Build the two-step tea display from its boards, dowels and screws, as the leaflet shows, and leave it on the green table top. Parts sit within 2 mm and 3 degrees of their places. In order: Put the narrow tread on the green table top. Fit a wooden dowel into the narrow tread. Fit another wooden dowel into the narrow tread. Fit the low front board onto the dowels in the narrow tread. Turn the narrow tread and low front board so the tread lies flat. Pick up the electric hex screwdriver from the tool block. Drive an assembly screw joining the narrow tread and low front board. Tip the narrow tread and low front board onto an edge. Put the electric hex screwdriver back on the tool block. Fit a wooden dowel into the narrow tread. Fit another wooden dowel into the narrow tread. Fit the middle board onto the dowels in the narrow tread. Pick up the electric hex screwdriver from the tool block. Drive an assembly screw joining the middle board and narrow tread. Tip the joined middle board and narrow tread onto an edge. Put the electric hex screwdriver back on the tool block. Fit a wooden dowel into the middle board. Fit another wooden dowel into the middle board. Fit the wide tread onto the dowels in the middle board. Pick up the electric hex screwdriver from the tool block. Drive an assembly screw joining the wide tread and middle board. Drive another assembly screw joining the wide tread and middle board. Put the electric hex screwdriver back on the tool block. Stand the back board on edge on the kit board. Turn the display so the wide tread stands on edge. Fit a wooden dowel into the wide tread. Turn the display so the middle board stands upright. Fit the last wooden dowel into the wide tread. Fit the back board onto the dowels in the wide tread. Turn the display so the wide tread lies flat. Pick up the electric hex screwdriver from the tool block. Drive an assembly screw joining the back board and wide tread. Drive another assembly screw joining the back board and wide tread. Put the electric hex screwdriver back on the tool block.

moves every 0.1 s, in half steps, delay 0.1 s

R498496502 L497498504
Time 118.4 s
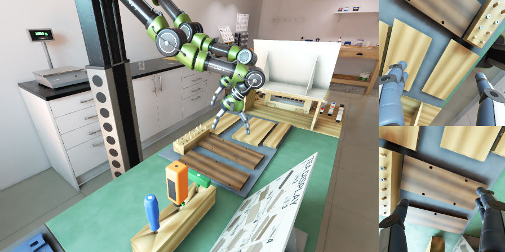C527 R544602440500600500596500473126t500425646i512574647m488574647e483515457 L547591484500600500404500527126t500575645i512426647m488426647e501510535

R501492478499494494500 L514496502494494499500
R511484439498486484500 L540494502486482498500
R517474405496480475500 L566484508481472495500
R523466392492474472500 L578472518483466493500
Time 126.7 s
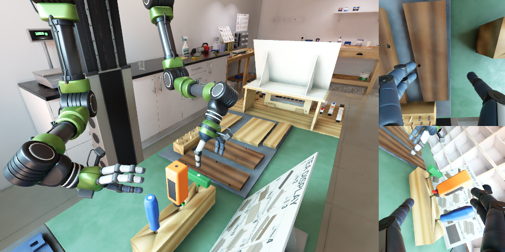C527 R465593350598519508520415451110t500436645i512563647m488563647e399564420 L517612401501600499430500429099t500559646i512442646m488442646e484558487

R532510608533502469500
R540508607535502469500
R546506606535500471500
R555502606537498471500
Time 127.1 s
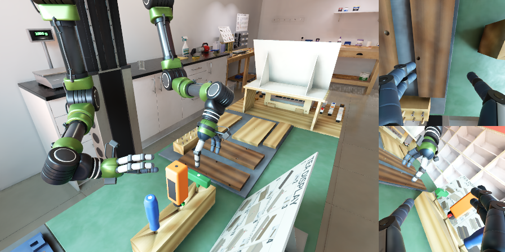C527 R471594370600498507504425433110t500436645i512563647m488563647e396565435 L515612403499600499437499423099t500559646i512442646m488442646e481560491

R559498606536498473500
R564496607536496473500
R563494601534496475500
R544496569525496484500
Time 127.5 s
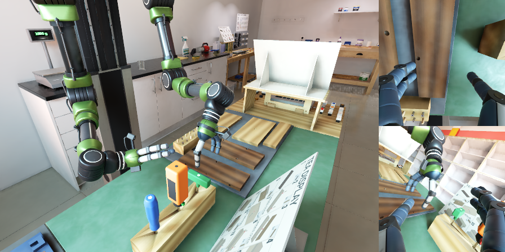C527 R483594389598480506493443418110t500436645i512563647m488563647e392564443 L515612403499600499437499423099t500559646i512442646m488442646e481560491

R521498536
hold
hold
hold
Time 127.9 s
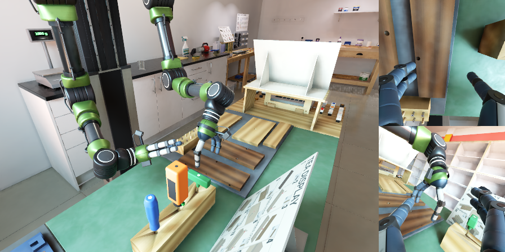C527 R487593395596474505491450414110t500436645i512563647m488563647e389564443 L515612403499600499436499423099t500559646i512442646m488442646e482560491

hold
hold
R500500500
hold
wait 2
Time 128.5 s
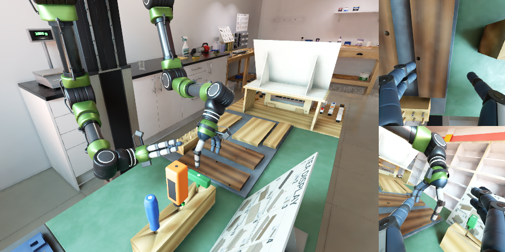C527 R487594395596474506492450414110t500436645i512563647m488563647e389564443 L515612403499600499436499423099t500559646i512442646m488442646e482560491

R503490492504502486500 L510500524502496498500
R508482485508506473500 L522500542502494498500
R511476479513508466500 L520500540502494498500
R512476477513510466500
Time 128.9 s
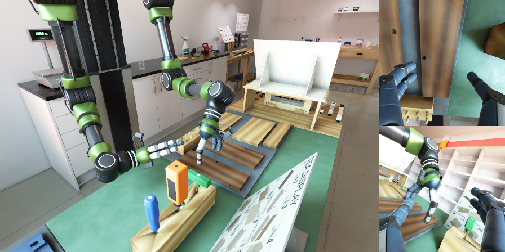C527 R488591393593464503485454412110t500436645i512563647m488563647e390564441 L518612407500600500438500421099t500559646i512442646m488442646e481560493

R510474477513512466500
R510476477513514468500
R506484485510510477500
hold
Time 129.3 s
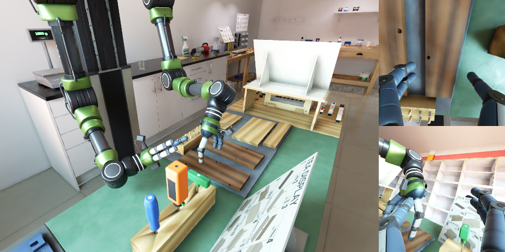C527 R490587388584446492470466411110t500436645i512563647m488563647e393565436 L518612409500600500439501421099t500559646i512442646m488442646e481561494

hold
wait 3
L500500500
hold
hold
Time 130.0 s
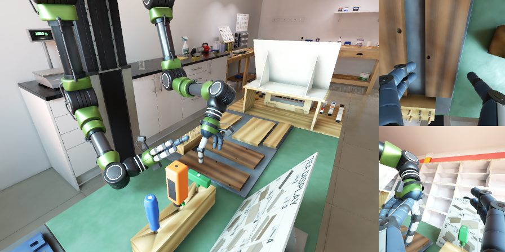C527 R490586387582444491468468411110t500436645i512563647m488563647e394565434 L518612409500600501439501421099t500559646i512442646m488442646e481561494

hold
L498526502
L498552502
L497566504
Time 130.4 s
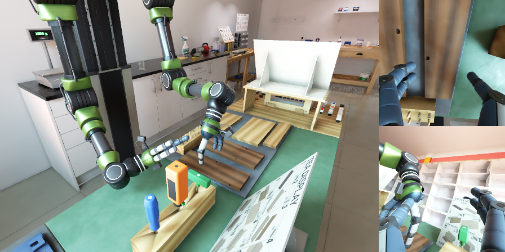C527 R490586387582444491468468411110t500436645i512563647m488563647e394565434 L518616408500600501439501421099t500559646i512442646m488442646e481561494

L499560504
L499548504
L500534502
L498518502
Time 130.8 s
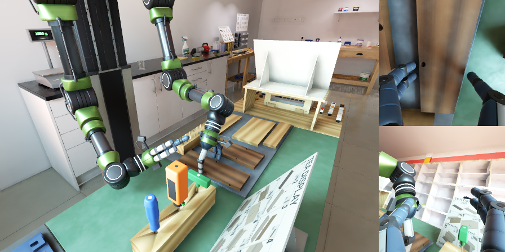C527 R490586387582444491468468411110t500436645i512563647m488563647e394565434 L518626409500600501439501421099t500559646i512442646m488442646e481561494

hold
hold
Lt500496500i500505500m500505500
Lt500488500i500512500m500512500
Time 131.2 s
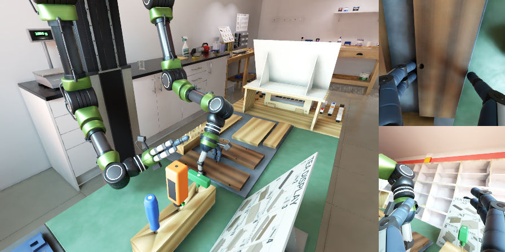C527 R490586387582444491468468411110t500436645i512563647m488563647e394565434 L518627409500600501439501421099t500559646i512442646m488442646e481561494

Lt500495501i500504501m500504501
Lt500480499i500516500m500516500
Lt500462494i500529498m500529498
L500500502t500450486i500540493m500540493
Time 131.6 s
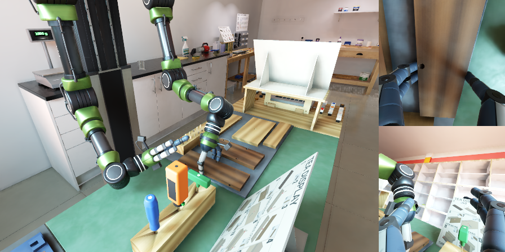C527 R490586387582444491468468411110t500436645i512563647m488563647e394565434 L518627409500600501439501421084t500550646i512449647m488449647e481561494

Lt500452487
Lt500450485i500544492m500543492
Lt500451485
Lt500452486i500543492
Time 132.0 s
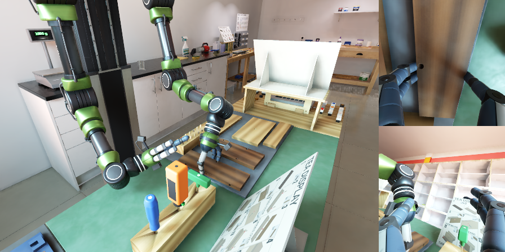C527 R490586387582444491468468411110t500436645i512563647m488563647e394565434 L518627409501600501439501421082t500549645i512449647m488449647e481561494

hold
Lt500456488i500539493m500539493
Lt500456489
Lt500457490i500538494m500538494
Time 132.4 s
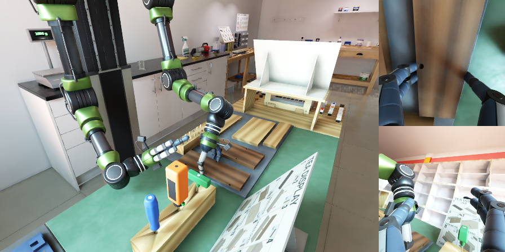C527 R490586387582444491468468411110t500436645i512563647m488563647e394565434 L518627409501600501439501421083t500549645i512449647m488449647e481561494

Lt500459491i500536495m500536495
hold
hold
hold
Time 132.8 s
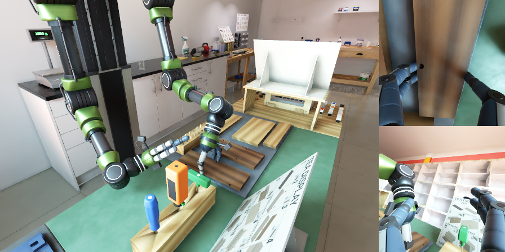C527 R490586387582444491468468411110t500436645i512563647m488563647e394565434 L518627409501600501439501421083t500549645i512449647m488449647e481561494

hold
hold
hold
hold
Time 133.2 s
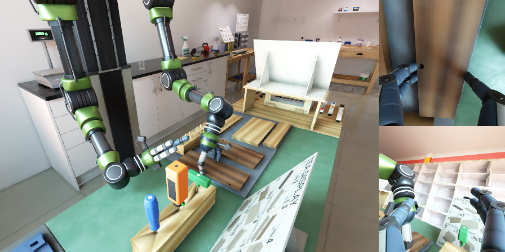C527 R490586387582444491468468411110t500436645i512563647m488563647e394565434 L518627409501600501439501421083t500549645i512449647m488449647e481561494

hold
R467474493509504493500 L500468502
R440454485516508488500 L502438502498500502500
R443458487514508490500 L508408513499496508500
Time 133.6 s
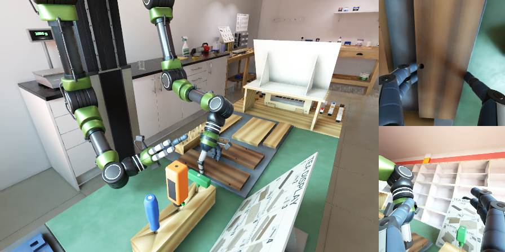C527 R487584386581443488467471410110t500436645i512563647m488563647e393565435 L519625409500600501439501421083t500549645i512449647m488449647e481561494

R468476495 L512398526500494516500
L517392533502490529500
L517392531504488537500
L507394519506488541500
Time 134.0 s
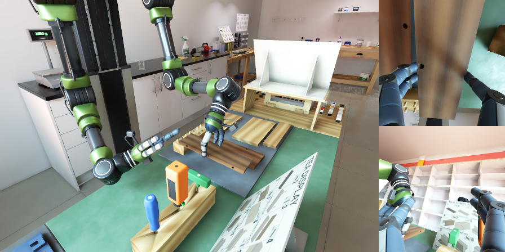C527 R481580385579441483463476410110t500436645i512563647m488563647e390564440 L520606413489599500443494418083t500549645i512449647m488449647e483561495

L491396505508490542500
L475400490507490544500
L463404478509492544500
L454406469511494544500
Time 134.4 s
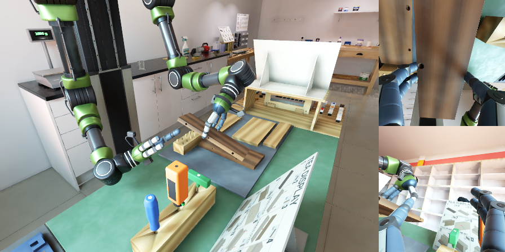C527 R482580385579441483463476410110t500436645i512563647m488563647e391564440 L518588413463593503452483414083t500549645i512449647m488449647e489558490

L450406460512496542500
L441408450512498542500
L434416441512500540500
L427426432512502538500
